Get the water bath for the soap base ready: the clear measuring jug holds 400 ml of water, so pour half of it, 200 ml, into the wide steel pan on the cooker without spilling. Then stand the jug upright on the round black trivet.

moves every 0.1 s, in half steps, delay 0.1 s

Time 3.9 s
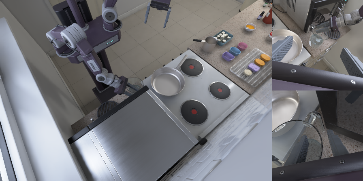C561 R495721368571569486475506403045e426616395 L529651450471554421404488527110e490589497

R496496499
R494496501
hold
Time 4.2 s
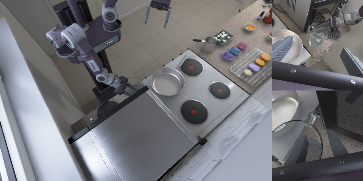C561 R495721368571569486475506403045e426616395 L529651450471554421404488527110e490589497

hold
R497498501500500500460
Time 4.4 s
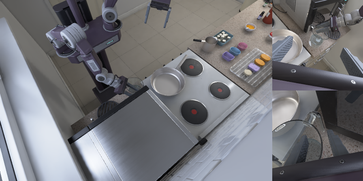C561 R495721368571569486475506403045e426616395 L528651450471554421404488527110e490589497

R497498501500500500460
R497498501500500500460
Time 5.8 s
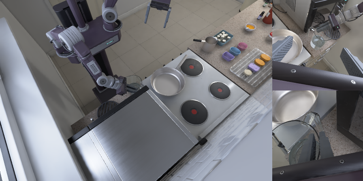C561 R496719373571570508506505400011e423617392 L528651450471554421404488527110e490589497

R508496506501474498500
R507496505501480498500
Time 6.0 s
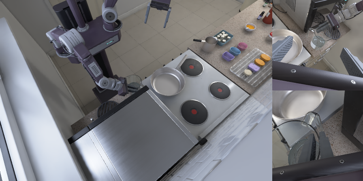C561 R498719374569570518520506402011e424621390 L529651450471554421404488527110e490589497

R502500504501486498500
R499508504501492498500
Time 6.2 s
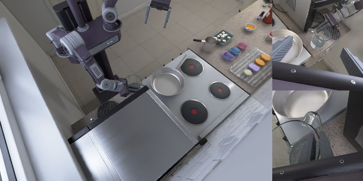C561 R499719374568570522525505403011e424622389 L529651450471554421404488527110e490589497

R498508503501496498500
R496502502503498499500
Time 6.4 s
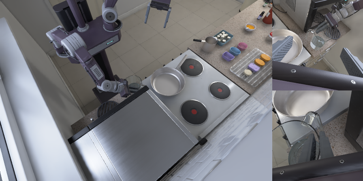C561 R499721374568569523527506404011e424624388 L528651450471554421404488527110e490589497

hold
hold
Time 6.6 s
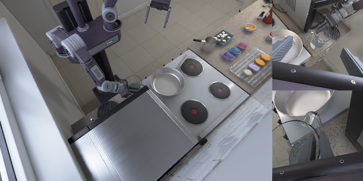C561 R499721374568569524527506404011e424624388 L528651450471554421404488527110e490589497

R496500502500500500534 L496498499500500500460
L496498499500500500460
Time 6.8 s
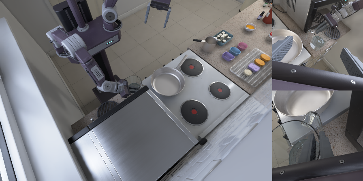C561 R499721374568569524527506404011e424624388 L528651450471554421404488527110e490589497

L497498501500500500460
R497498501 L496498502500500500460
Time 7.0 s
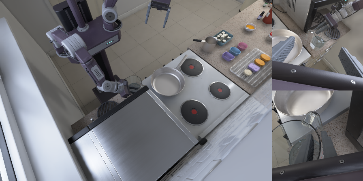C561 R499721375568569524527506404046e424624388 L528651450471554421405487527072e490589497

L496498502500500500463
hold
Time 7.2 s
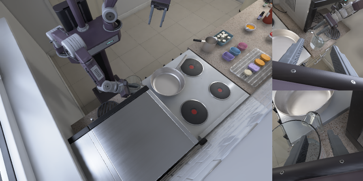C561 R499721375568569524527506404045e424625388 L528651450471554421405487527035e490589497

hold
hold
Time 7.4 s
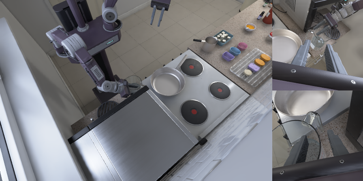C561 R499721375568569524527506404045e424625388 L528651450471554421405487527035e490589497

R496496499 L497500498
R488488497 L494506491
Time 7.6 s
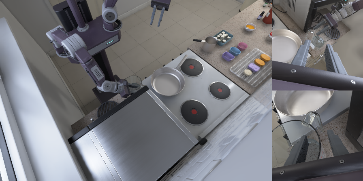C561 R499721374568569524527506404045e424624388 L528651450471554421405487527035e490589497

R477478494 L492516483498502499500
R464464490 L492528470497504501500
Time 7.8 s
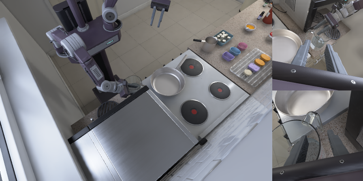C561 R497719374568569524527506404045e424624388 L528652449470554421405487527035e490589497

R450450485 L488542458498504503500
R438438481 L484556445498504503500
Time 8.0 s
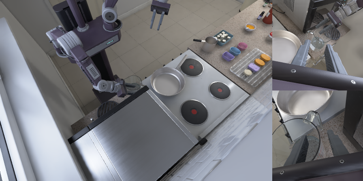C561 R492714372568569523527506404045e419618388 L527657443468552421405487530035e493591495

R426430481503500499500 L484562438497504501500
R416428491508504498500 L485568434497504501500
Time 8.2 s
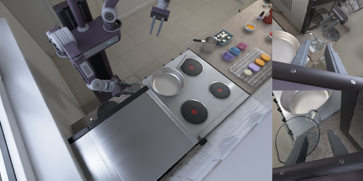C561 R486708370568569523527506404045e416614388 L526662438466551421406486531035e495592493

R411432502513506499500 L483570433500504500500
R410436511514506497500 L483572433
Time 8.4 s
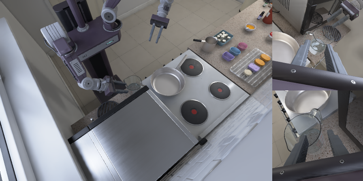C561 R477701369570568524524509403045e410608389 L525670431464550421407486533035e499594490

R409438515514508497500 L485572434
R409438520516508499500 L485574437501500496500
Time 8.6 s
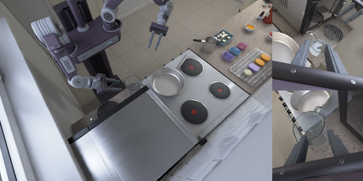C561 R468694371571566525521513403045e403602390 L523678424464551422407485534035e502598486

R408438522516508499500 L487576438502500494500
R409440523514508497500 L486576435505498493500
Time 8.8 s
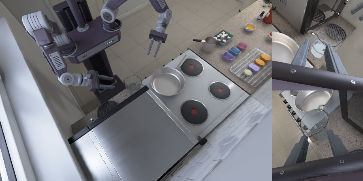C561 R458687372573564525518518403045e396597393 L522686417464551422407487535035e506602481

R409442523511508498500 L486576435506498492500
R409440523511510498500 L488576436506498492500
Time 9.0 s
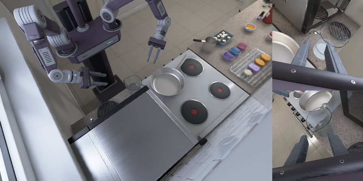C561 R446680375575562525513522403045e386590400 L520697408465554423407488534035e509608473

R409440523509512497500 L488576436506498492500
R410440521507512497500 L487574438505498489500
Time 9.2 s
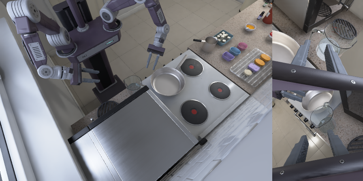C561 R437673377577560522509525404045e381586406 L519705400466556425407490534035e510613467

R413442521506514499500 L486570439505496489500
R423450517504512501500 L487558448504498491500
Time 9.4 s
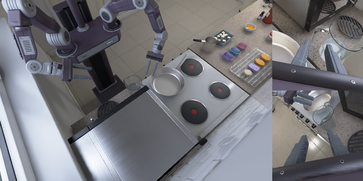C561 R427667379578559519503526404045e377583413 L517713394469559426406492534035e510618461

R437460515503510499500 L488546458503498492500
R454470510502508501500 L493532468502498494500
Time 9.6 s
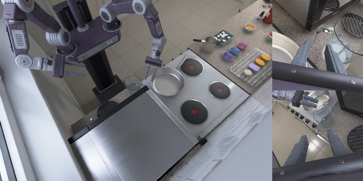C561 R422663380579559516500527404045e376582416 L516717390470560426406494534035e510620459

R470480508502506501500 L495520479501498496500
R484490506 L498508492
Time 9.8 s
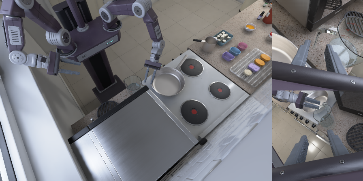C561 R417660381579559513496527404045e375581421 L515721386471561427406495533035e509624455

hold
hold
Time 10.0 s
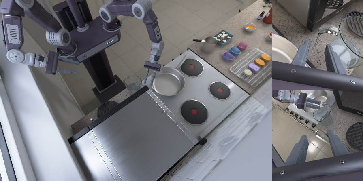C561 R416660381580559514496528404045e375581421 L515721386472562427406496533035e509624454

L499498502
hold
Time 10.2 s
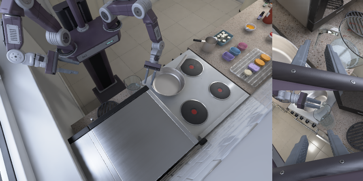C561 R417660381579559514496528404045e375581421 L515721386472562426406496533035e509624454

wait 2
R499498504 L498496503
hold
